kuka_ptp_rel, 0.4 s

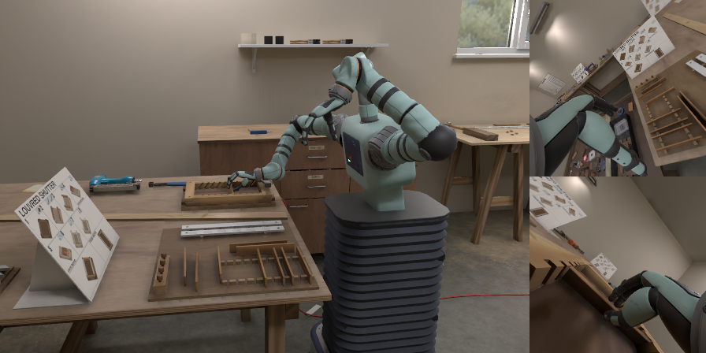R joints 56 83 -85 119 -14 -70 146, 540 -338 847, 67 -3 -74, 74 -6 67, 14, tips 12 25 105, 21 52 105, 6 52 106. L joints 151 117 -91 127 146 -131 105, 342 374 1200, 0 0 -100, -94 -34 1, 81, tips 13 10 103, 18 -89 104, 3 -90 105. Torso joints 199. Base. Camera 657 1542 1441, -13 -95 -28, -99 14 0

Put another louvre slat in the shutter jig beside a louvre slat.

R: PTP_REL {A1 -0.06, A2 2.13, A3 0.55, A4 2.88, A5 1.00, A6 -0.57, A7 -0.61}
R: GRIP(14.4)
R: SET_thumb({thumb_x -0.1, thumb_y 1.3, thumb_z 0.0})
R: SET_index({index_x -1.0, index_y -0.5, index_z -0.1})
R: SET_middle({middle_x 0.0, middle_y -0.4, middle_z -1.0})
L: PTP_REL {A1 0.01, A2 0.02, A3 0.03, A4 0.02, A5 0.06, A6 -0.05, A7 0.05}
